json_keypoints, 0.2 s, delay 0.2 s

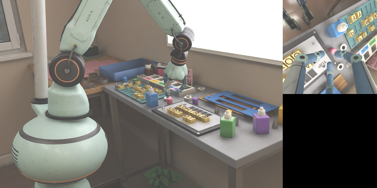R 375 -33 77, 0 43 -90, 87 44 22, 30, tips 0 -24 146, 20 12 146, -19 11 146. Base. Camera -303 -1029 471, 45 84 -31, 86 -50 -9
{"arm": {"points": [375.1, -84.5, 185.1, 353.6, -43.8, 71.5, 397.3, -21.6, 82.3], "thumb": [0.0, -23.9, 146.2], "index": [19.8, 11.6, 146.0], "middle": [-19.4, 11.2, 145.5]}, "base": [0.0, 0.0, 0.000]}

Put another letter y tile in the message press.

{"arm": {"points": [375.6, 10.4, 201.2, 353.6, 49.1, 86.6, 400.0, 72.4, 98.0], "thumb": [0.0, -24.2, 147.1], "index": [21.3, 12.7, 146.8], "middle": [-21.8, 12.3, 146.3]}, "base": [-0.1, 0.0, 0.000]}
